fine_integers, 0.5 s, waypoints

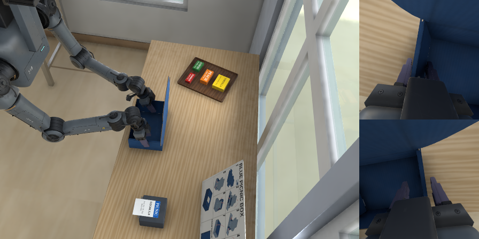R 594 -105 857, 28 2 -96, 8 -100 0, 54. L 578 132 817, 39 7 -92, 7 -100 -4, 35. Base. Camera 834 -971 2324, -5 57 -82, 99 16 4
59380,-10478,85668,-30974,-1263,-4473,5356,57835,13171,81692,-30211,-860,-6179,3508,0,0,0

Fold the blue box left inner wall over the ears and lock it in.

59381,-10474,85649,-30986,-1270,-4498,5356,57800,14021,81761,-29348,-568,-6019,900,13,0,0
